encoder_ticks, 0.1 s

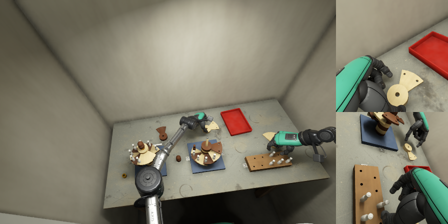R joints 73 86 -72 108 113 -58 -41, 442 -321 945, -5 2 -100, 57 82 -1, 24, tips 15 20 124, 15 73 126, 6 44 74, -10 41 66, -21 39 59. L joints 87 13 -93 52 91 -37 31, 671 -47 903, -11 -41 -91, -97 26 0, 42, tips 15 -8 124, 15 -86 125, 6 -44 74, -10 -40 66, -22 -39 59. Torso joints 259. Base. Camera 158 139 1741, 62 2 -79, -11 -99 -12
2880,3029,1226,3272,3330,1391,1578,24,15,20,124,15,73,126,6,44,74,-10,41,66,-21,39,59,3041,2195,986,2644,3087,1627,2396,42,15,-8,124,15,-86,125,6,-44,74,-10,-40,66,-22,-39,59,259,0,0,2048

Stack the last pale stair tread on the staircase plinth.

2878,3028,1224,3271,3329,1394,1576,13,15,28,124,15,67,126,6,44,74,-10,41,66,-21,39,59,3041,2195,986,2644,3087,1627,2396,42,15,-8,124,15,-86,125,6,-44,74,-10,-40,66,-22,-39,59,259,0,0,2048
